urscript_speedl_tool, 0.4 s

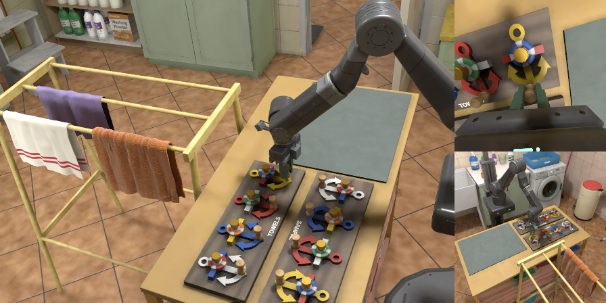R 62 1045 1138, 1 100 0, 56 0 83, 21. Base. Camera 1109, -7 64 77, 99 12 0

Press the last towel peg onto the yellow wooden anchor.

speedl(in_tool([0.001, 0.000, 0.013, 0.00, 0.00, 0.00]), a=5)
rq_move(229)
set_base([0.000, 0.000, 0.000])
